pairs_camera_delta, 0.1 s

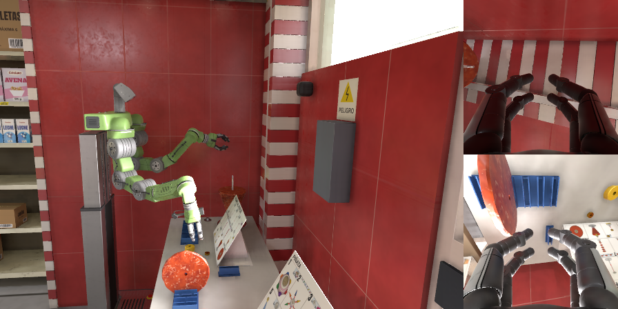R -160 375 1379, 15 94 32, -14 -30 95, 23, tips 18 -19 147, 18 20 147, -18 19 147, -18 -20 147. L -41 -74 2005, 81 18 56, 23 -97 -3, 23, tips 19 19 146, 18 -20 147, -18 -20 147, -18 20 147. Base. Camera 864, 1 -98 -17

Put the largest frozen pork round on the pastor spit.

R: position x=-23 y=+5 z=-47 rotation rx=-5.1 ry=-0.2 rz=+4.1 grip=+1 thumb thumb_x=+0 thumb_y=+0 thumb_z=+0 index index_x=+0 index_y=+0 index_z=+0 middle middle_x=+0 middle_y=+0 middle_z=+0 ring ring_x=+0 ring_y=+0 ring_z=+0 | L: grip=+1 thumb thumb_x=+0 thumb_y=+0 thumb_z=+1 index index_x=+0 index_y=+0 index_z=+0 middle middle_x=+0 middle_y=-1 middle_z=+0 ring ring_x=+0 ring_y=+0 ring_z=+0 | base forward=+0 left=+0 turn_left=+0.0
